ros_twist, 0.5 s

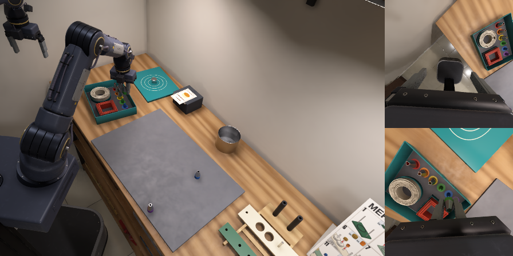R 548 -298 960, 0 0 -100, -10 -99 0, 23. L 473 58 1154, 0 0 -100, 0 -100 0, 110. Base. Camera -399 -638 1791, 68 -1 -73, 11 -99 12

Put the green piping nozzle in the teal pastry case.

right_twist: {linear: {x: 0.026, y: 0.042, z: -0.050}, angular: {x: 0.00, y: -0.01, z: 0.02}}
right_gripper: {position: 0.019}
left_twist: {linear: {x: 0.000, y: 0.001, z: 0.000}, angular: {x: 0.00, y: 0.00, z: 0.00}}
left_gripper: {position: 0.110}
cmd_vel: {linear: {x: 0.000, y: 0.000}, angular: {z: 0.000}}
